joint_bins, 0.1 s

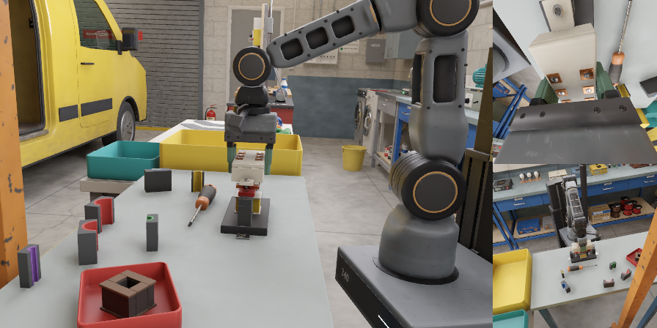R joints 15 -4 119 0 65 -91, 382 -83 106, -1 1 -100, 97 -25 -1, 57. Torso joints 375. Base. Camera 535 723 298, -17 -96 -22, -98 17 4

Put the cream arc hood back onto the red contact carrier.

128 129 130 128 125 128 127 128 128 128 128
